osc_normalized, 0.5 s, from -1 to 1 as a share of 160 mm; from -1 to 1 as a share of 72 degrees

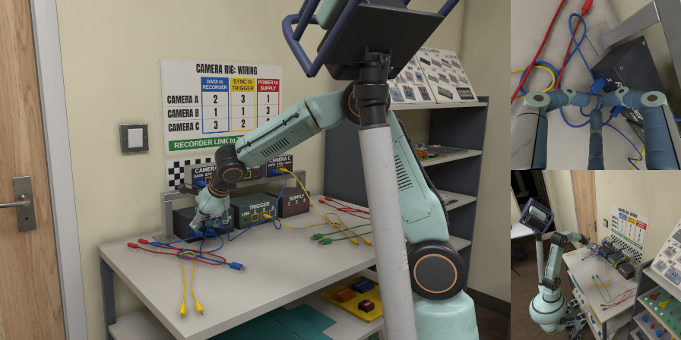R 527 238 927, 62 -2 -78, 33 -90 28, 18, tips 0 -17 132, 15 8 133, -15 9 132. Base. Camera -403 773 1296, 77 -61 -20, -62 -79 0

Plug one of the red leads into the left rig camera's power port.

[0.425, 0.517, 0.030, -0.021, 0.040, 0.236, 0.73, 0.000, 0.000, 0.000, 0.000, 0.000, 0.000, 0.000, 0.000, 0.000, 0.000, 0.000, 0.000]
